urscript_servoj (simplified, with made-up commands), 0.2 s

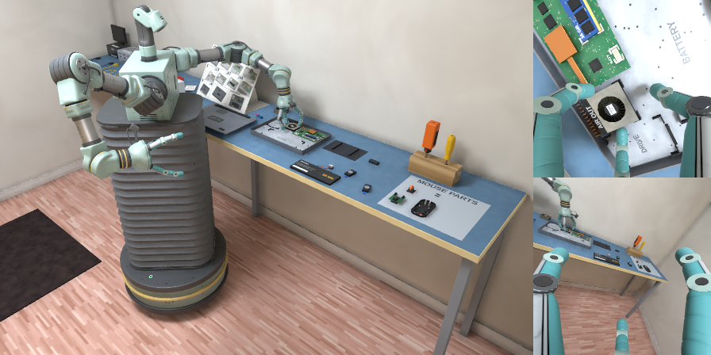R joints 32 136 -108 118 15 96 85, 177 -487 1100, 88 47 -8, 47 -88 -4, 142, tips 0 -82 147, 71 41 147, -71 41 147. L joints 89 35 -103 80 -109 74 -110, 609 194 859, 16 -16 -97, -70 -72 1, 81, tips 0 49 146, 42 -24 146, -42 -24 146. Torso joints 346. Base. Camera 440 -1760 1788, 2 85 -53, 100 -3 -1
right: servoj([0.5507, 2.3725, -1.8831, 2.0615, 0.2572, 1.6819, 1.4749])
right: rq_move(0)
right: set_thumb([0.000, -0.082, 0.147])
right: set_index([0.071, 0.041, 0.147])
right: set_middle([-0.071, 0.041, 0.147])
left: servoj([1.5513, 0.6091, -1.8041, 1.3910, -1.9018, 1.2945, -1.9233])
left: rq_move(110)
left: set_thumb([0.000, 0.049, 0.146])
left: set_index([0.042, -0.024, 0.146])
left: set_middle([-0.042, -0.024, 0.146])
set_torso([0.346])
set_base([0.000, 0.000, 0.0000])

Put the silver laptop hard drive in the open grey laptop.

left: servoj([1.5582, 0.6166, -1.8047, 1.4026, -1.9026, 1.2990, -1.9213])
left: set_thumb([0.000, 0.048, 0.146])
left: set_index([0.041, -0.024, 0.146])
set_base([0.000, 0.000, -0.0001])
